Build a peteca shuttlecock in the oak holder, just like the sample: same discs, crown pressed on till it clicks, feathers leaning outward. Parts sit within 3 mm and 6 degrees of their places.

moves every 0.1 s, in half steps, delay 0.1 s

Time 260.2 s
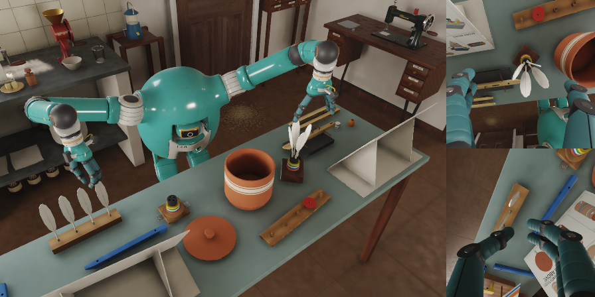C539 R396696446513598485588482456019t500482645i512517647m488517647e343667508 L587670505500600500408500461126t500575645i512426647m488426647e584644572

R412494482501556488500e482506538
R432506482499544490500e487504529
R454516486499530494500
R479514492500514498500
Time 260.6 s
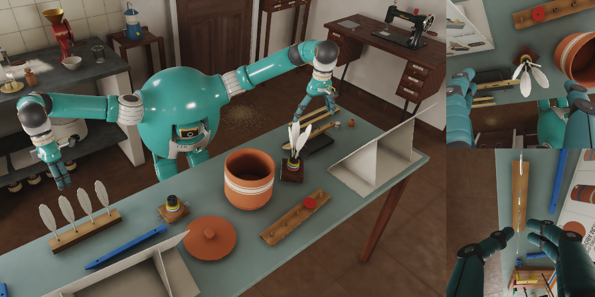C539 R377694443515597480562475425019t500482645i512517647m488517647e339667516 L587670505500600500408500461126t500575645i512426647m488426647e584644572

R494506497500504500500
R500500500
hold
R502502500
R503516494
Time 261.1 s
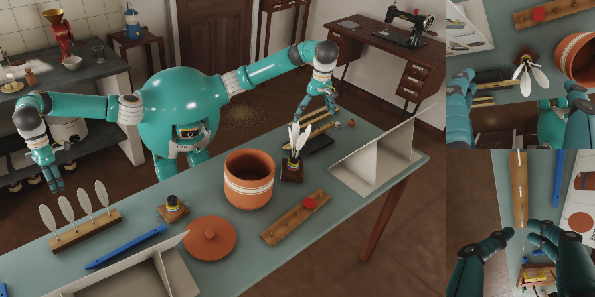C539 R374696442515597479556475421019t500482645i512517647m488517647e339668518 L587670505500600500408500461126t500575645i512426647m488426647e584644572

R507532487500500498500
R509540487
R507544487
R507548489
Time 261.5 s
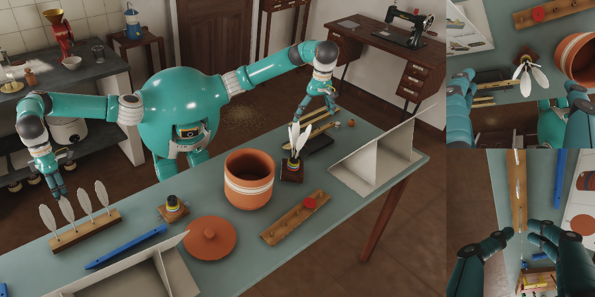C539 R376702439516597479556474421019t500482645i512517647m488517647e339668517 L587670505500600500408500461126t500575645i512426647m488426647e584644572

R509550489t500503500i500497500m500497500
R509548489t500503499i500497499m500497499
R507542491t500502500i500498500m500497500
R504526496t500503499i500497499m500497499
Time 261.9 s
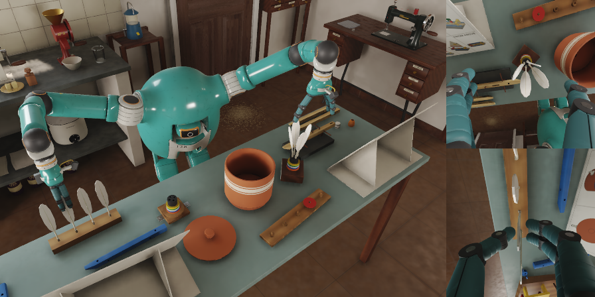C539 R377713437515597479556474421015t500484645i512516647m488516646e339667517 L587670505500600500408500461126t500575645i512426647m488426647e584644572

Rt500500501i500499500m500499500
Rt500502499i500497499m500498499
Rt500502501i500497501m500497501
Rt500504501i500496501
Rt500503501i500496501m500497501
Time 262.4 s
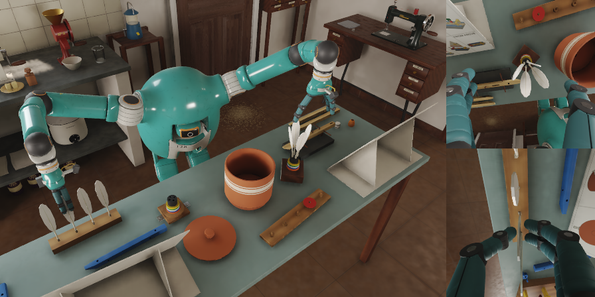C539 R378716436516597479556474421011t500486645i512513646m488513646e339667517 L587670505500600500408500461126t500575645i512426647m488426647e584644572

Rt500505500i500494500m500495500
Rt500506500i500494500m500494500
Rm500494500
Rt500502499i500497499m500498499
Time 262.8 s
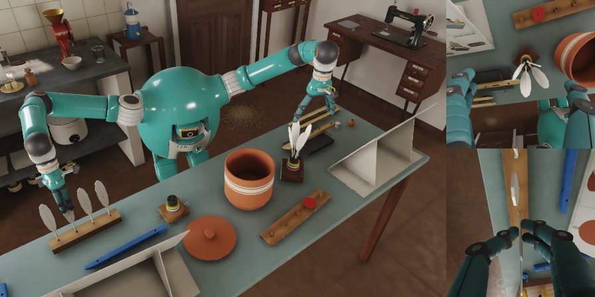C539 R378716436516597479556474421000t500491646i512508647m488509647e339667517 L587670505500600500408500461126t500575645i512426647m488426647e584644572

Rt500506496i500494497m500495497
Rt500510494i500492495m500492495
hold
Rt500511495i500492496
Rm500492497
hold
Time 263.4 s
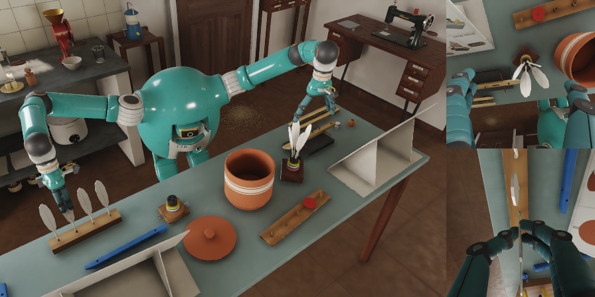C539 R378716436516597479556474421000t500492645i512506646m488507646e339667517 L587670505500600500408500461126t500575645i512426647m488426647e584644572

hold
R500478500
R502456498
R508444497500496500500
R518446494502490502500
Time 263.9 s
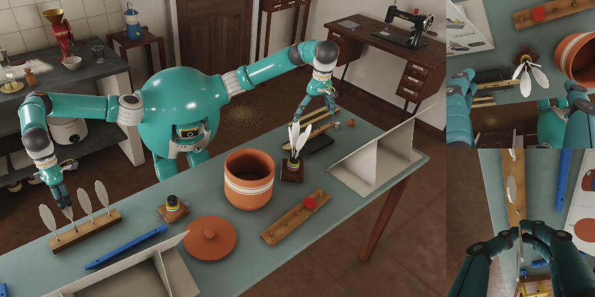C539 R378710436516597479556474422000t500492645i512506646m488507646e340667516 L587670505500600500408500461126t500575645i512426647m488426647e584644572

R545464488503474508500
R573484483503458512500
R592494491507448511500
R601494504509444511500
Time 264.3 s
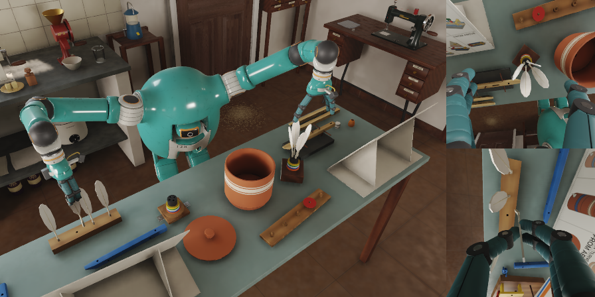C539 R390703434514598485575479437000t500492645i512506646m488507647e344667506 L587670505500600500408500461126t500575645i512426647m488426647e584644572

R602492520511442509500
R599490531513444505500e547496443
R598488535512446503500e549490449
R598484535510446501500
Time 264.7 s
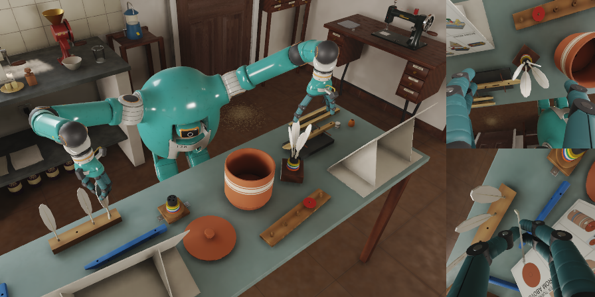C539 R412701439512599499596488473000t500492645i512506646m488507647e354668492 L587670505500600500408500461126t500575645i512426647m488426647e584644572

R598484533510446501500
R597482531508446499500
R599480531508446497500
R599478529508444497500
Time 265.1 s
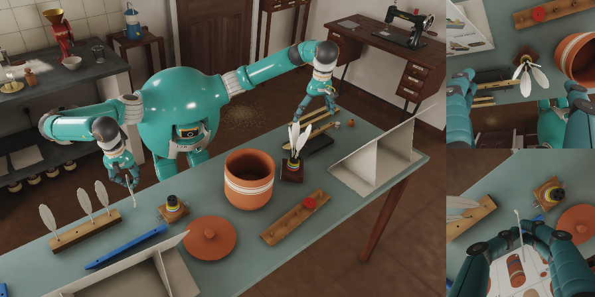C539 R433697447510599509599489513000t500492645i512506646m488507647e367666480 L587670505500600500408500461126t500575645i512426647m488426647e584644572

R599478529506444497500
R595484527506448495500e581482470
R577504523506462497500e561478484
R552518519504476498500
